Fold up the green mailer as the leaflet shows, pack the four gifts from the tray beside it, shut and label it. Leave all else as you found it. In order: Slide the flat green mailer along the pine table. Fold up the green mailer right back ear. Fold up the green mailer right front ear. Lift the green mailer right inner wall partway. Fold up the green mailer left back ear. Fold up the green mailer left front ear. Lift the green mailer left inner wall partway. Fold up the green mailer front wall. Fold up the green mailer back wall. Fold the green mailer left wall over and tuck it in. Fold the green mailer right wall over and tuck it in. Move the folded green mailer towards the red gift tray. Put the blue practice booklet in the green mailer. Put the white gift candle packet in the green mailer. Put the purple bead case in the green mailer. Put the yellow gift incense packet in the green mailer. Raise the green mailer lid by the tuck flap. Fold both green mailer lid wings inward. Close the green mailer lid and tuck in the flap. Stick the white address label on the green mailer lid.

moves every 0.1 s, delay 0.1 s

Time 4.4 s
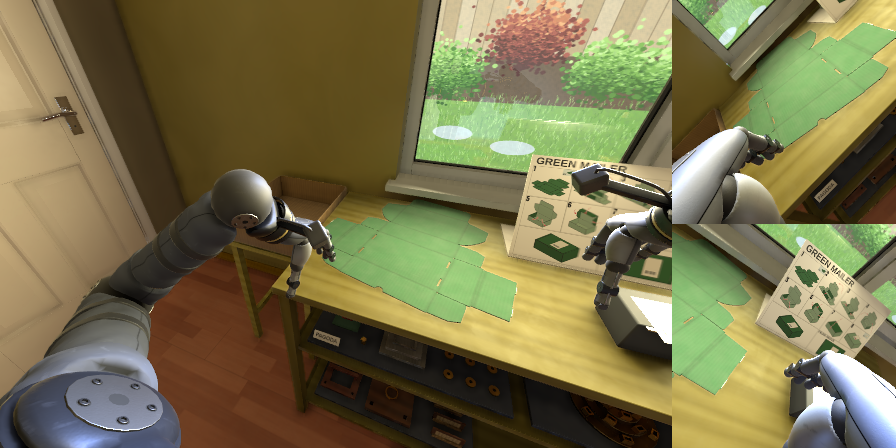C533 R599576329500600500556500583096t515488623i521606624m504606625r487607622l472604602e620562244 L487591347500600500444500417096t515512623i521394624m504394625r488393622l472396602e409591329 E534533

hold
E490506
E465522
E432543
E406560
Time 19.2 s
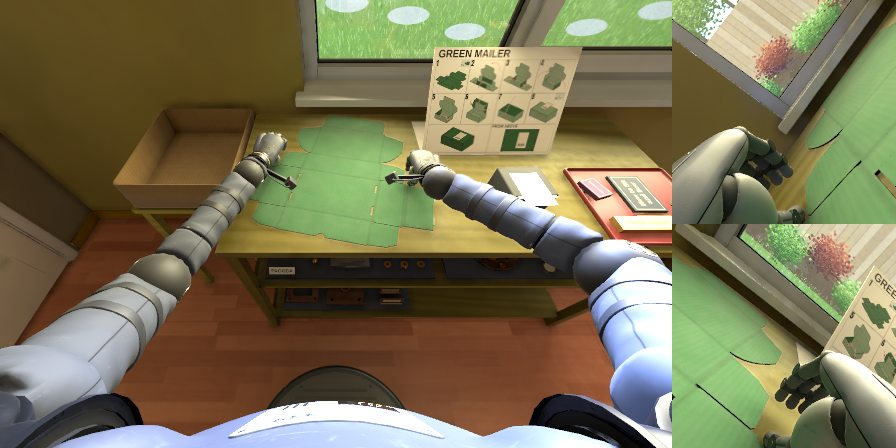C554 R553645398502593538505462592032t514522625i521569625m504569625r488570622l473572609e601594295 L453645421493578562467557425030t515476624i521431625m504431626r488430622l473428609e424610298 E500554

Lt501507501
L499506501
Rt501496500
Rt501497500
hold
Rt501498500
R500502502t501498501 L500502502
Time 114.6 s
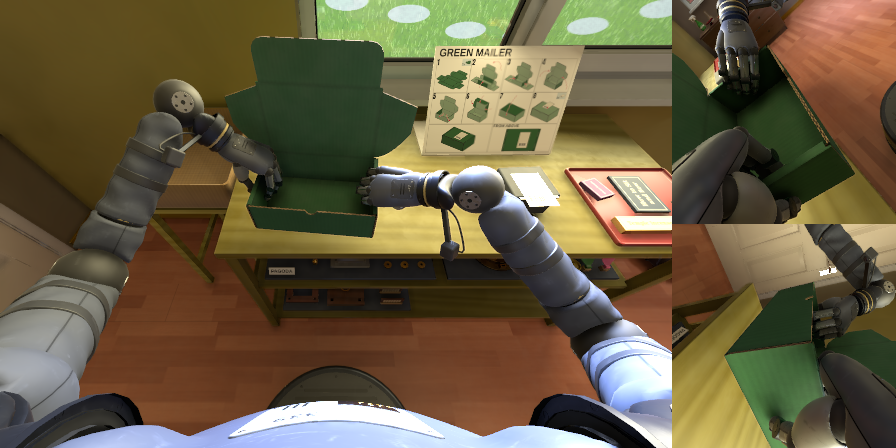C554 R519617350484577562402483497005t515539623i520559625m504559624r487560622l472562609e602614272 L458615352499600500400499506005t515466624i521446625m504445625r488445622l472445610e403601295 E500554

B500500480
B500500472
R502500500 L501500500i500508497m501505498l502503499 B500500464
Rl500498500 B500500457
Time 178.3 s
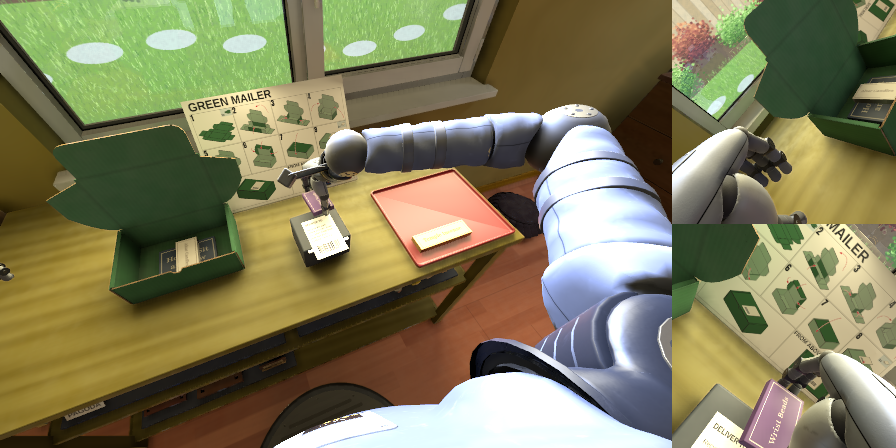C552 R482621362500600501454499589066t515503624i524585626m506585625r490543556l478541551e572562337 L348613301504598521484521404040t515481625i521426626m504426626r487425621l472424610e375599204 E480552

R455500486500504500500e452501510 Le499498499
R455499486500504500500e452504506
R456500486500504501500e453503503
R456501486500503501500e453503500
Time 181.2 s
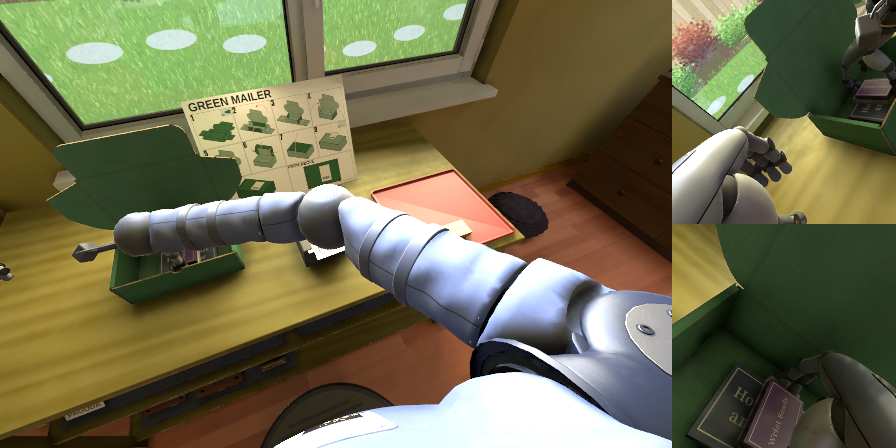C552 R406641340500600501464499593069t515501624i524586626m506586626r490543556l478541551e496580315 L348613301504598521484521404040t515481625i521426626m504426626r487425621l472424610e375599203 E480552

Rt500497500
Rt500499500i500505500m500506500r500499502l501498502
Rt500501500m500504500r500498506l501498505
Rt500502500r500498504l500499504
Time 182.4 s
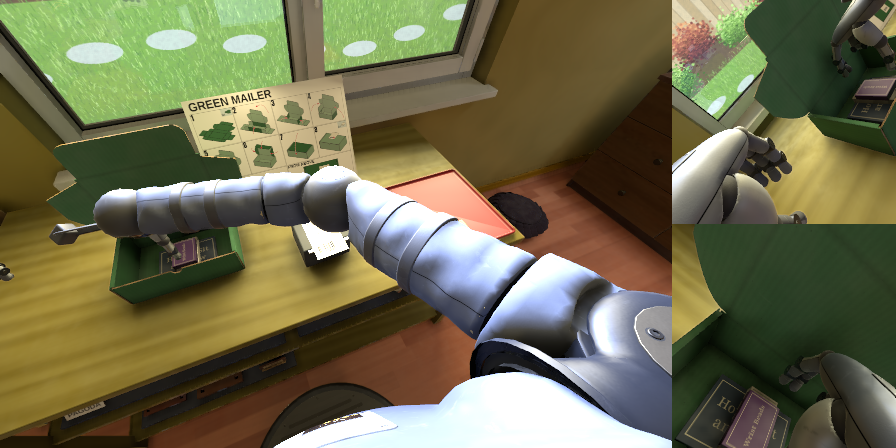C552 R409625341500600501464499593077t515501624i524593626m507593626r490540566l479539558e501573322 L348613301504598521484521404040t515481625i521426626m504426626r487425621l472424610e375599204 E480552

R539493511e536498524
R544498512e542502523
R546500513e545500521
R546500512
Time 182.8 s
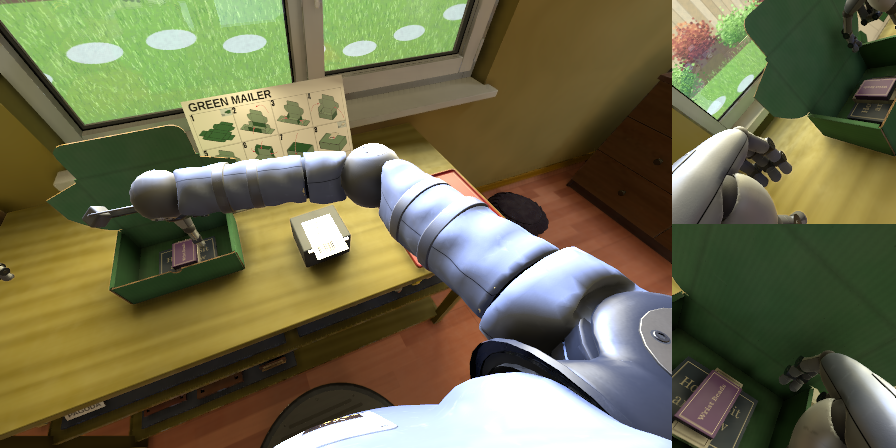C552 R424623345499600501464499593077t515501624i524593626m507593626r490540566l479539559e514573330 L348613301504598521484521404040t515481625i521426626m504426626r487425621l472424610e375599203 E480552

R546499510
R546500509
R546500508e545500508
R546499507e546497506
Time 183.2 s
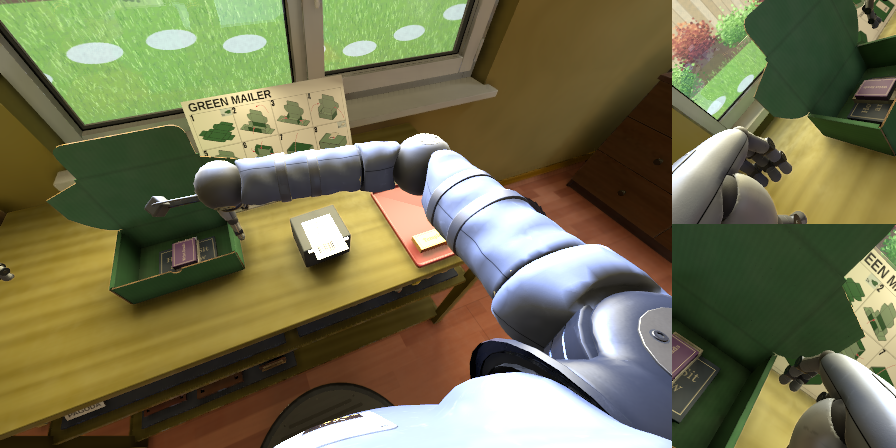C552 R447623350499600501464499593077t515501624i524593626m507593626r490540566l479539559e540573338 L348613301504598521484521404040t515481625i521426626m504426626r487425621l472424610e375599203 E480552

R547499505e546496503
R547500504e548496500
R547500503
R547500502
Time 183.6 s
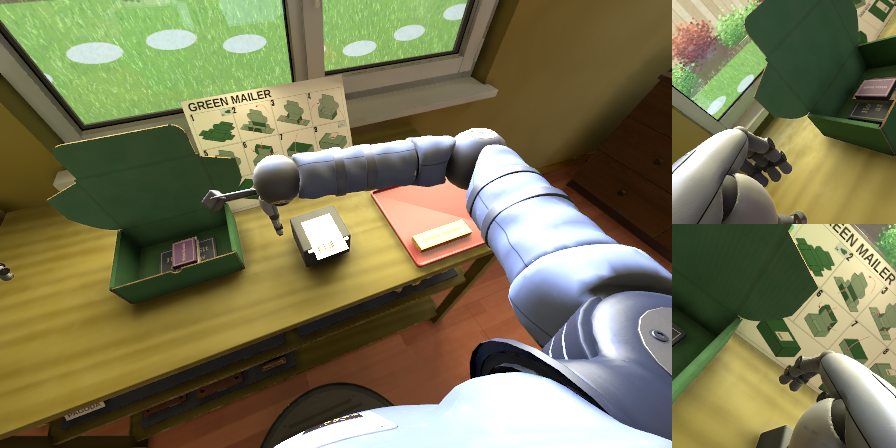C552 R468622352499600501464499593077t515501624i524593626m507593626r490540566l479539559e561572338 L348613301504598521484521404040t515481625i521426626m504426626r487425621l472424610e375599203 E480552

R547500502
R547500502
R546500502e547493484
R547500502e546489481
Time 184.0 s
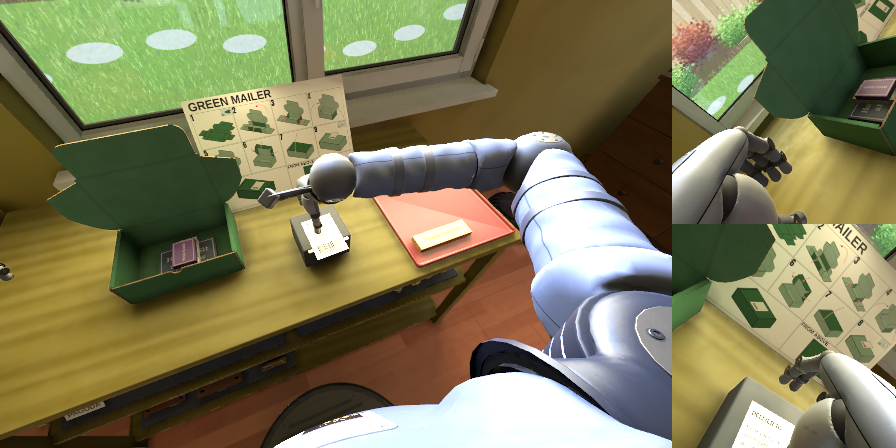C552 R489622353499600501464499593077t515501624i524593626m507593626r490540566l479539559e582570332 L348613301504598521484521404040t515481625i521426626m504426626r487425621l472424610e375599203 E480552

R547500502
R547500502
R547500502
R547500502
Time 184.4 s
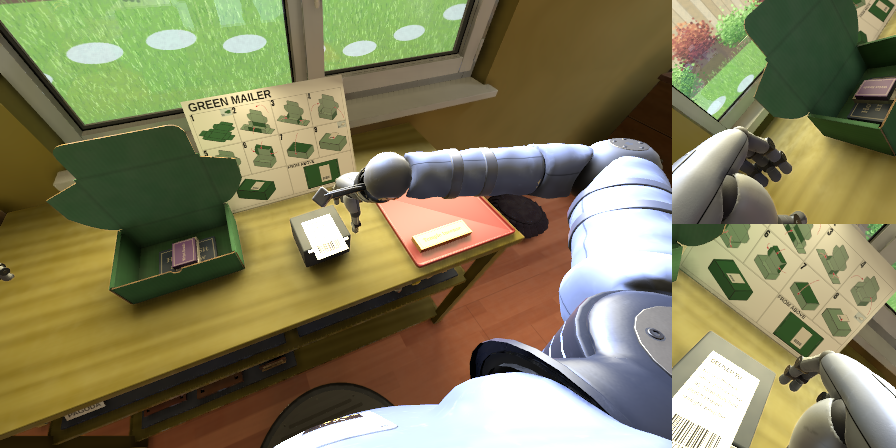C552 R510622354500600501464499593077t515501624i524593626m507593626r490540566l479539559e602566320 L348613301504598521484521404040t515481625i521426626m504426626r487425621l472424610e375599203 E480552

R547500502
R547500502
R547501502
R546503502
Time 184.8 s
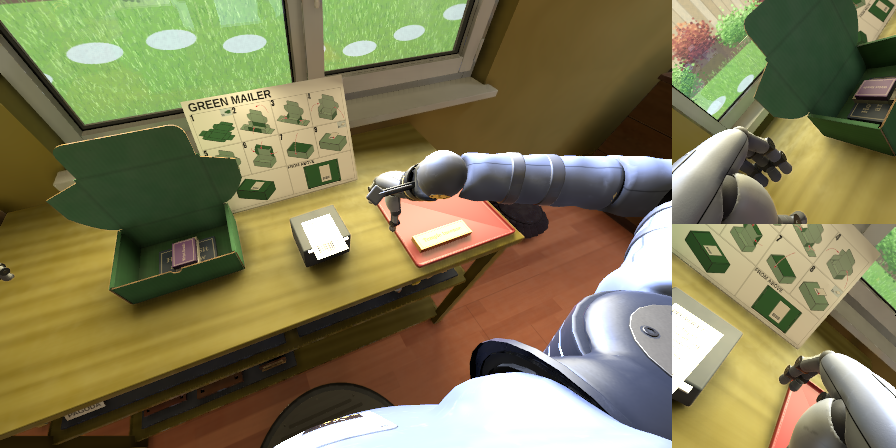C552 R531622355500600501464499593077t515501624i524593626m507593626r490540566l479539559e618561303 L348613301504598521484521404040t515481625i521426626m504426626r487425621l472424610e375599203 E480552

R546508502
R545513502
R543518502
R540521502
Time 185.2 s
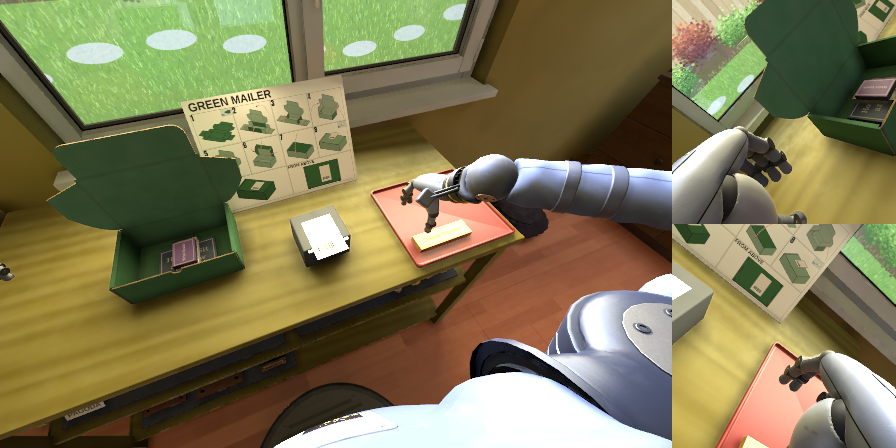C552 R551627356500600501464499593077t515501624i524593626m507593626r490540566l479539559e626556288 L348613301504598521484521404040t515481625i521426626m504426626r487425621l472424610e375599203 E480552

R537523501
R530520501
R522514501
R512508501
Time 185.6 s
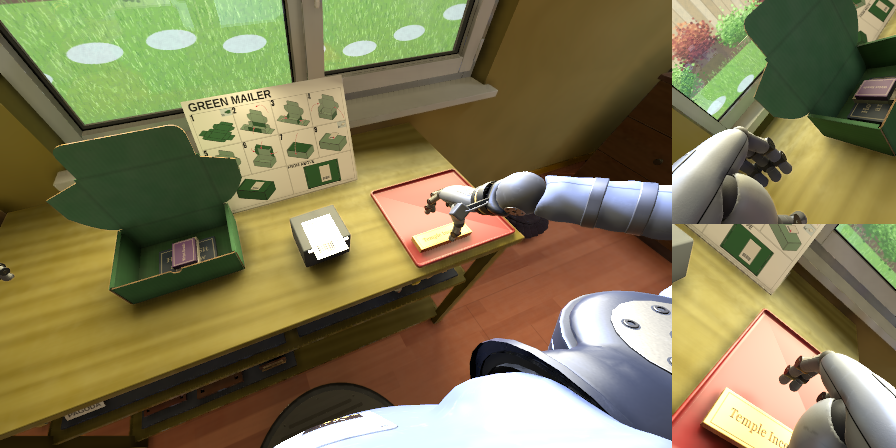C552 R566636356500600501463499593077t515501624i524593626m507593626r490540566l479539559e628554282 L348613301504598521484521404040t515481625i521426626m504426626r487425621l472424610e375599203 E480552

R505503500
hold
R500500500
hold
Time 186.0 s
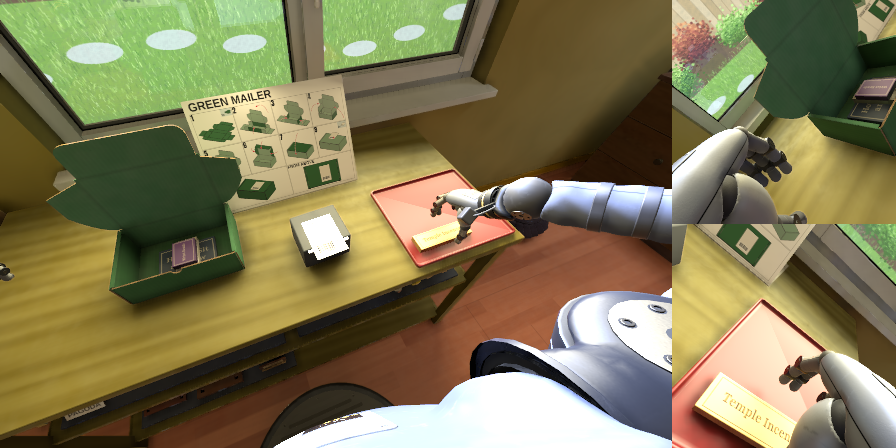C552 R568637356500600501464499593077t515501624i524593626m507593626r490540566l479539559e628554282 L348613301504598521484521404040t515481625i521426626m504426626r487425621l472424610e375599203 E480552

R499504500t500505500i500496500m500495500
R499510499
R500515499i500496500
R501516499500501500500t500504500i500499500
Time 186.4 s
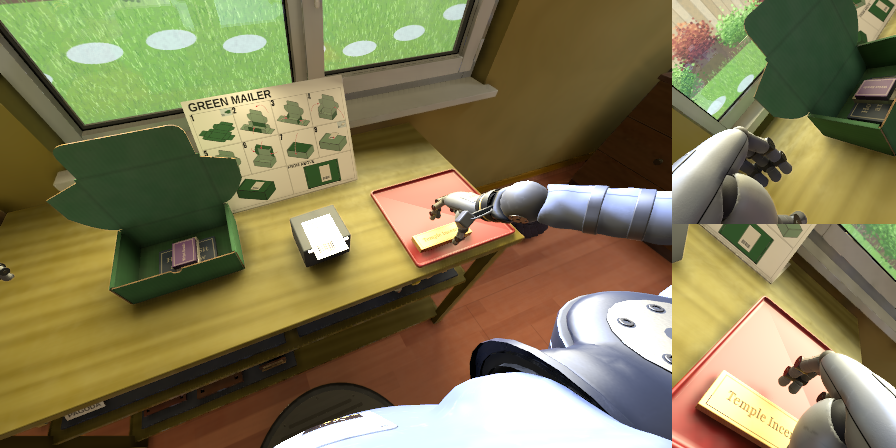C552 R568641356500600501464499593069t515505624i524589626m506588626r490540566l479539559e628555283 L348613301504598521484521404040t515481625i521426626m504426626r487425621l472424610e375599203 E480552

R500514499t500513500i500494500m500494499r500500498l500500498
R500513499t500504500i500499500m500498499r500501500l501500500
R500509500t500498500m500501500r500500501l500500501
R500504500
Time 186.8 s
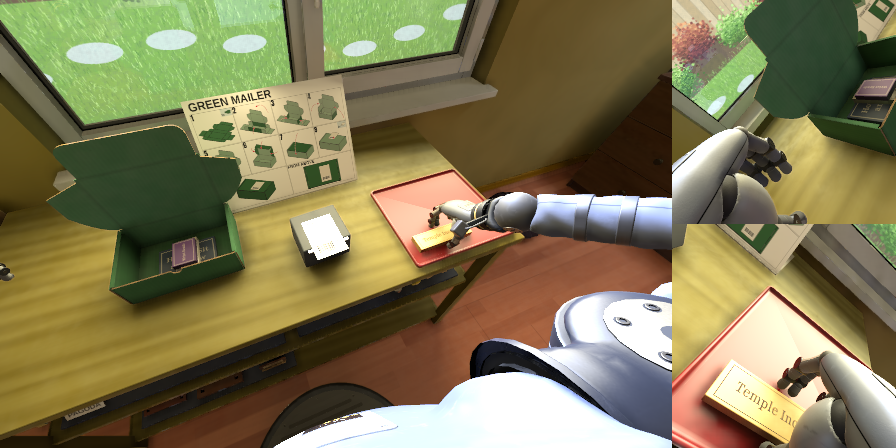C552 R568647356500600501464499593060t515511625i524586626m506586625r490540566l479539559e627556286 L348613301504598521484521404040t515481625i521426626m504426626r487425621l472424610e375599203 E480552

Rt500495500
Rt500496500
hold
Rt500504500i500496500m500495500
R500500500t500504500
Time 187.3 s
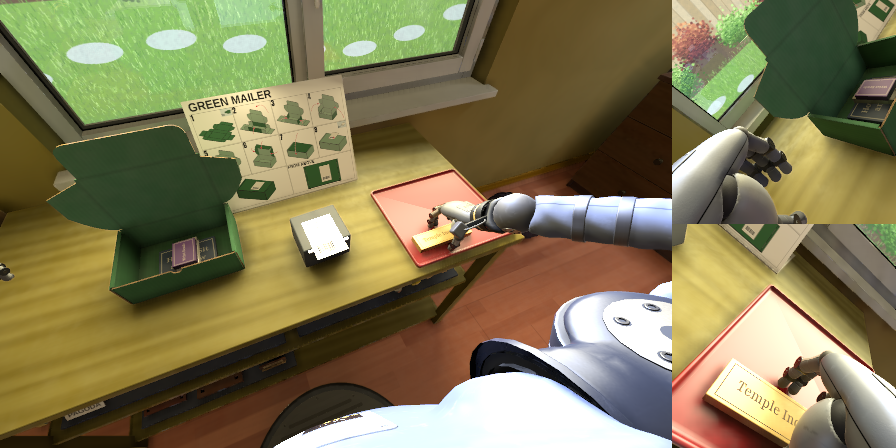C552 R568647356500600501464499593065t515507625i524587626m506587625r490540566l478539560e627556286 L348613301504598521484521404040t515481625i521426626m504426626r487425621l472424610e375599203 E480552

Ri500496500m500495500
Rt500504500i500496500m500495500
Rt500504500i500495500m500495500
Rm500495500
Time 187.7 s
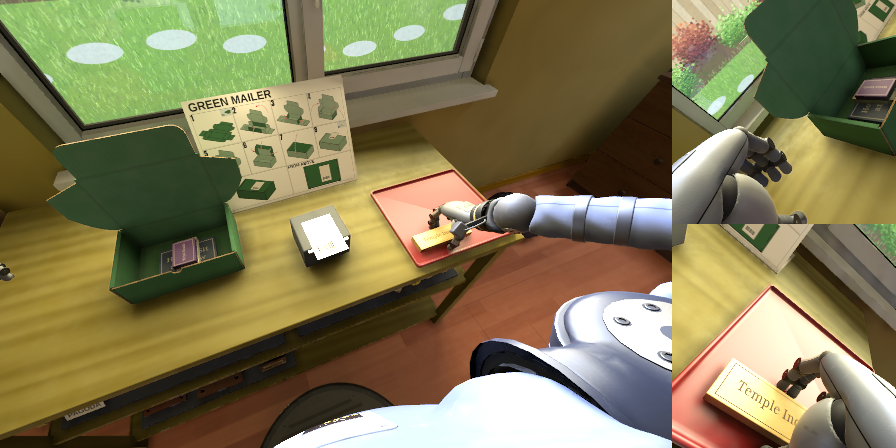C552 R568647356500600501464499593055t515511625i524581626m506580625r490540566l478539560e627556286 L348613301504598521484521404040t515481625i521426626m504426626r487425621l472424610e375599203 E480552

Rt500504500i500495500m500495500
Rt500504500i500495500m500495500
Rt500504500i500494500m500495500
Rt500505500i500494500m500494500
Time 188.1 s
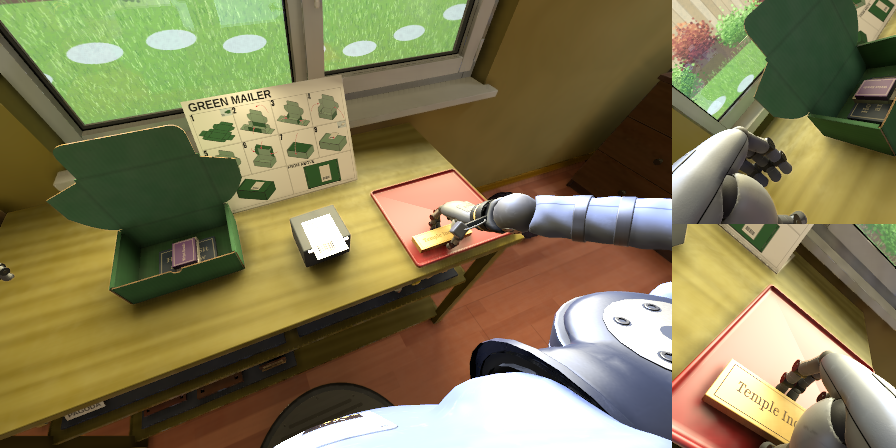C552 R568647356500600501464499593046t515514625i524575626m506575626r490540566l478539560e627556286 L348613301504598521484521404040t515481625i521426626m504426626r487425621l472424610e375599203 E480552

Rt500505500i500494500m500494500
Rt500501500i500494500m500497500
Rt500505499i500498499m500498499r500500499l501500499
Rt501510499i500497499m500497499r500500497l501500497
Rt501511499
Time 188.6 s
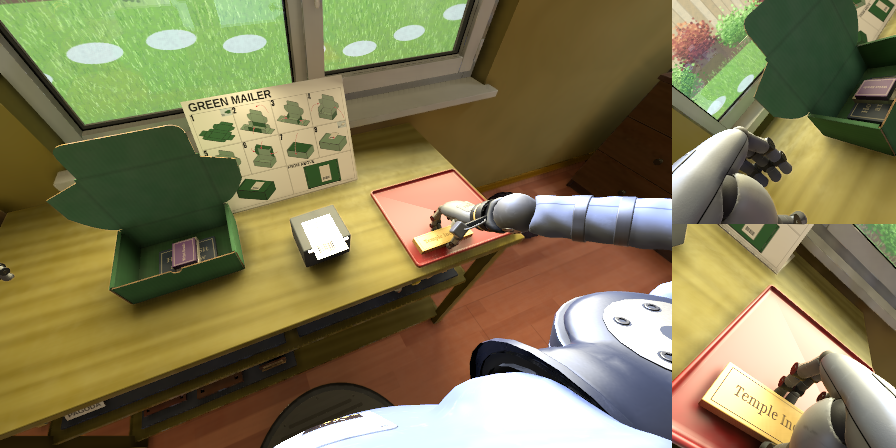C552 R568647356500600501464499593042t515514624i524571626m506571626r490540566l479539559e627556286 L348613301504598521484521404040t515481625i521426626m504426626r487425621l472424610e375599203 E480552

Rt501512499i499495499m500496499r500500497l501500497
Rt501511499m500495499r500500497l501500497
Rr500500497
Rr500500497l500500498
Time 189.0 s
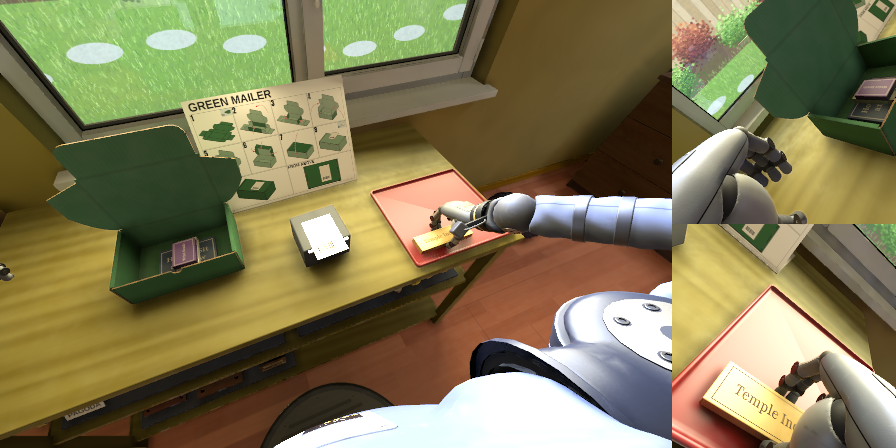C552 R568647356500600501464499593041t515515625i524571625m507571626r490540562l479539555e627556286 L348613301504598521484521404040t515481625i521426626m504426626r487425621l472424610e375599203 E480552

Rr500500497l500500498
hold
Rr500501497l500501498
hold
hold
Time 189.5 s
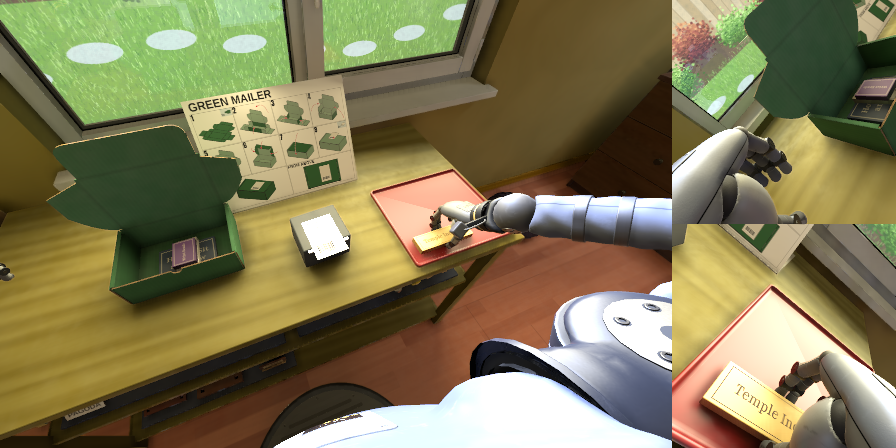C552 R568647356500600501464499593041t515515625i524571625m507571626r491541557l479540552e627556286 L348613301504598521484521404040t515481625i521426626m504426626r487425621l472424610e375599203 E480552

hold
Rm499495498r499501499l500501499
R500497500
R500490500
R500484500t500510499r500502499l500501500
R500482500
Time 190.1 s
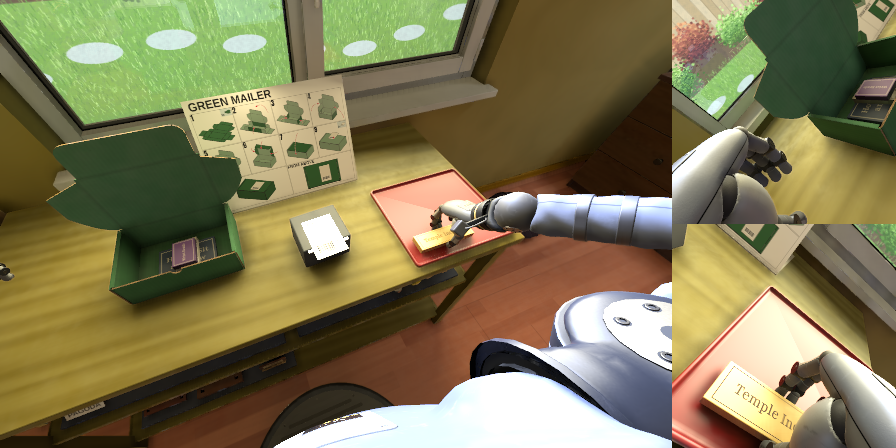C552 R568644356500600501464499593041t515515625i523571625m506571625r490541556l478541551e627555284 L348613301504598521484521404040t515481625i521426626m504426626r487425621l472424610e375599203 E480552

R500483500
R500485500e503500494
R501491500
R500496500
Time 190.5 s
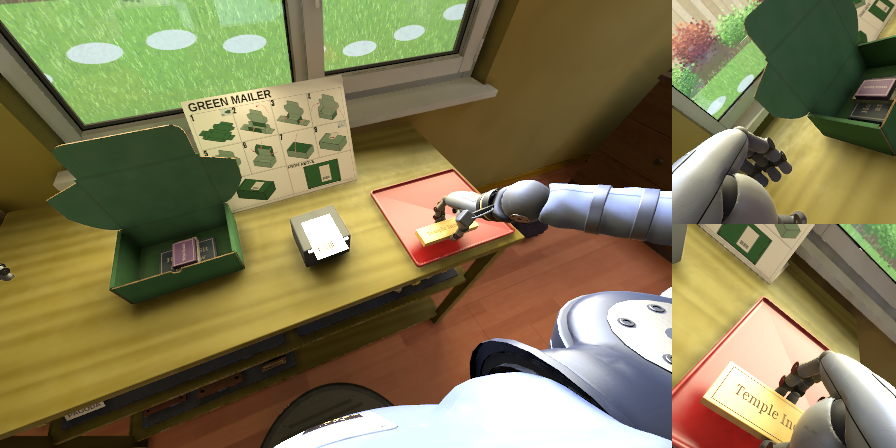C552 R568637356500600501464499593041t515515625i523571625m506571625r490543556l478542551e628554281 L348613301504598521484521404040t515481625i521426626m504426626r487425621l472424610e375599203 E480552

hold
hold
R492492500
R483484500
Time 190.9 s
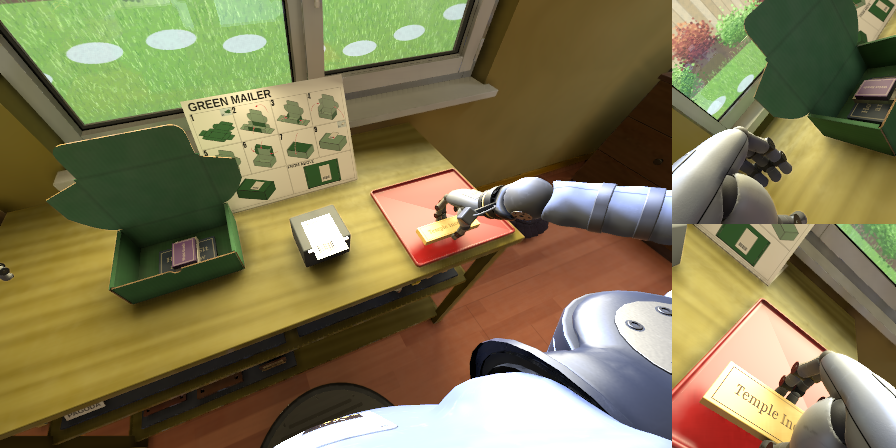C552 R567635356500600501464499593041t515515625i523571625m506571625r490543556l478542551e628554281 L348613301504598521484521404040t515481625i521426626m504426626r487425621l472424610e375599203 E480552

R474477499
R467472499
R461473499
R457479498
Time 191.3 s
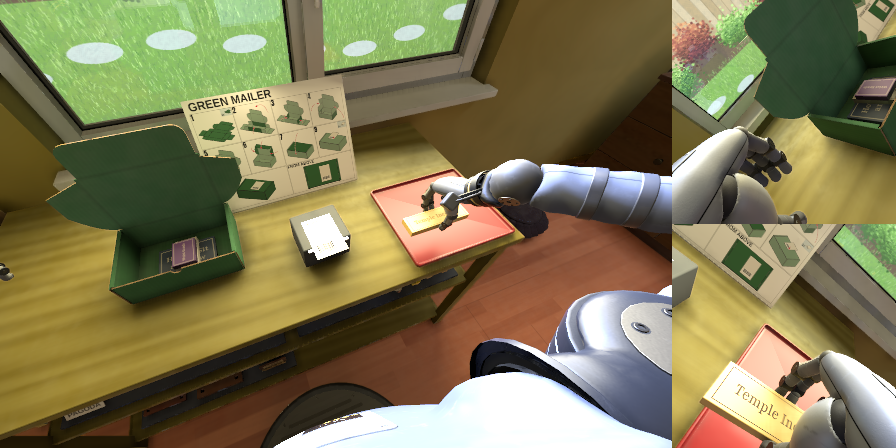C552 R553624356500600501464499593041t515515625i523571625m506571625r490543556l478542551e626556287 L348613301504598521484521404040t515481625i521426626m504426626r487425621l472424610e375599204 E480552

R454487498
R452493498
R451497498e473510543
R451499498
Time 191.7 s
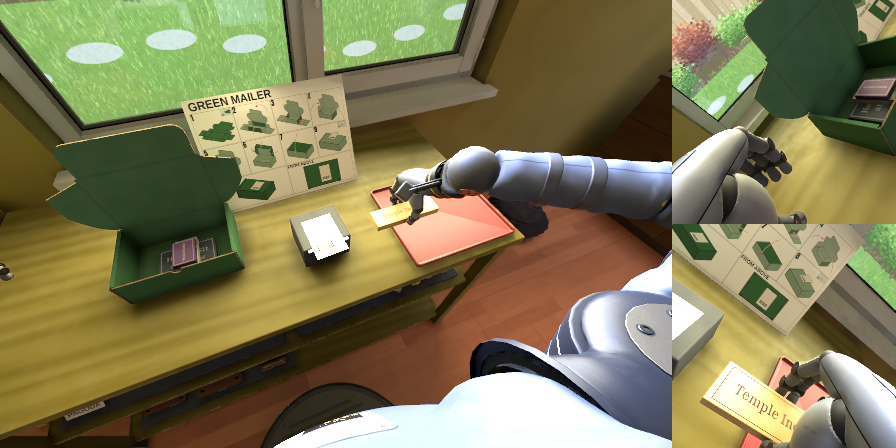C552 R532621354500600501464499593041t515515625i523571625m506571625r490543556l478542551e617561305 L348613301504598521484521404040t515481625i521426626m504426626r487425621l472424610e375599203 E480552

R451499499
R451501498
R451500498
R451500498
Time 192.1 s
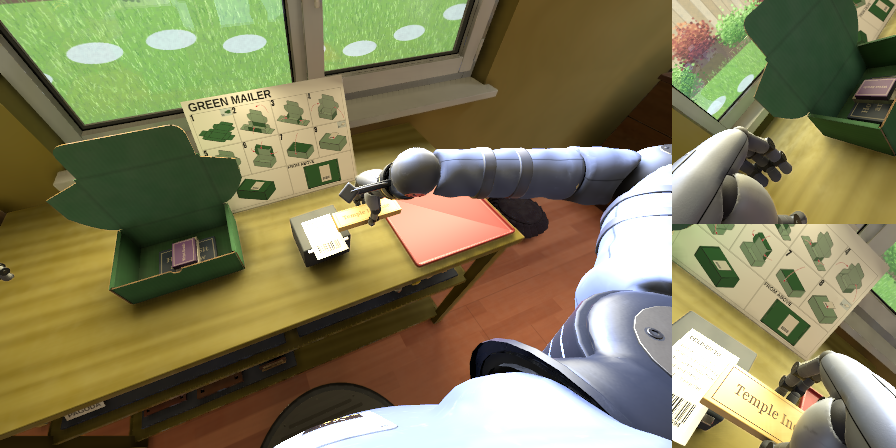C552 R510621354500600501464499593041t515515625i523571625m506571625r490543556l478542551e600567322 L348613301504598521484521404040t515481625i521426626m504426626r487425621l472424610e375599203 E480552

R451500498e455508529
R452499498e454506525
R452499498e452506521
R451499498e451504518
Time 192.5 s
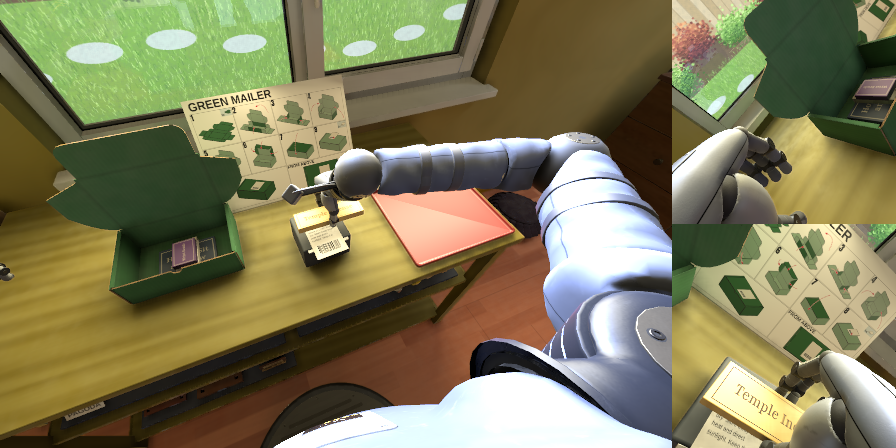C552 R488621353500600501464499593041t515515625i523571625m506571625r490543556l478542551e579570333 L348613301504598521484521404040t515481625i521426626m504426626r487425621l472424610e375599203 E480552

R451500498t499510498e451504514
R452500497e451505510
R452499497e451502507
R451499497e451501504
